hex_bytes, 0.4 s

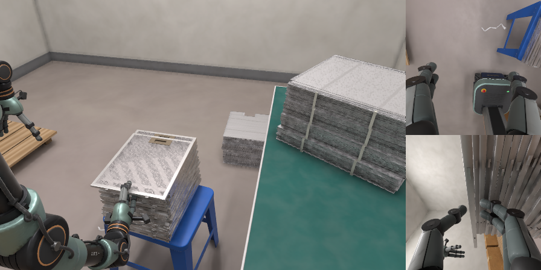R -244 704 736, 0 0 100, 0 100 0, 23, tips 0 -21 146, 12 20 147, -12 19 147. L -646 600 912, 0 100 0, 97 0 -26, 126, tips 0 75 145, 12 -74 147, -12 -74 147. Camera 1255, -1 56 83, 100 1 0

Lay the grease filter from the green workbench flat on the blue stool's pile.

7537FA5A5800800800D0F800800800800800800800800800800800800800800800000800800800800800800800800800
